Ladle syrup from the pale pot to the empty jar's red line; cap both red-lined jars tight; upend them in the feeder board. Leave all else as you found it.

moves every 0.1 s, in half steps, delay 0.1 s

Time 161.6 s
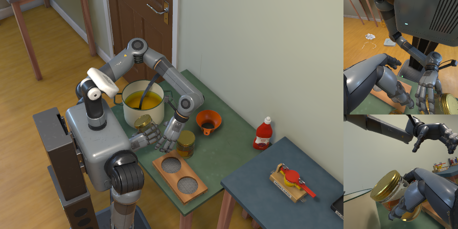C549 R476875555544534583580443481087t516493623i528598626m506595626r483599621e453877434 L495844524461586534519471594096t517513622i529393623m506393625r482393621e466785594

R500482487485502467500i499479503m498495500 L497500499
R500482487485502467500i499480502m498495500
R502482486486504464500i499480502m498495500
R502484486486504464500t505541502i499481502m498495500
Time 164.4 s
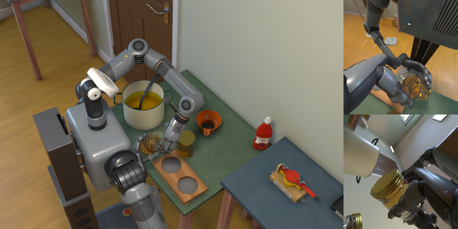C549 R481868530569472567431444547085t518495624i528597626m506596626r483599621e492862406 L495845523459585534517470594096t517513622i529393623m506393625r482393621e466785593

Ri500482503m498491500
Rt500537501i500480503m498490500
R500498500i500478503m498491500
Ri500478503m498491500
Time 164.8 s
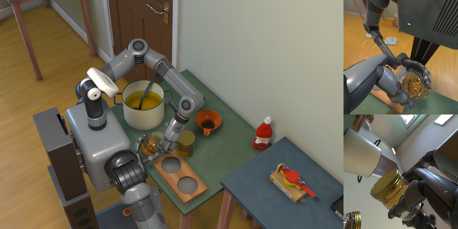C549 R481868529568471567431446548086t518495624i528599626m506596626r483599621e491861405 L495845523459585534517470594096t517513622i529393623m506393625r482393621e466785593

Ri500479503m498491500
Ri501480503m498491500
Ri501480503m498491500
Ri501479503m498491500
